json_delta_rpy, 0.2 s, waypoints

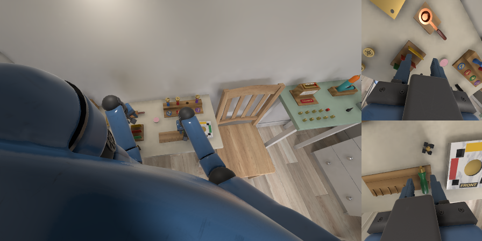R 428 155 827, 6 4 -100, 54 -84 0, 39. L 343 459 898, 22 3 -98, 88 -44 18, 46. Base. Camera 89 27 1644, 43 19 -88, 41 -91 0

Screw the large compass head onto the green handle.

{"right": {"position": {"x": 0.0, "y": 0.2, "z": 0.1}, "rotation": {"roll": -0.1, "pitch": 0.0, "yaw": 0.0}}, "left": {"position": {"x": -49.4, "y": 21.1, "z": -4.2}, "rotation": {"roll": -2.9, "pitch": 3.4, "yaw": 20.4}}}
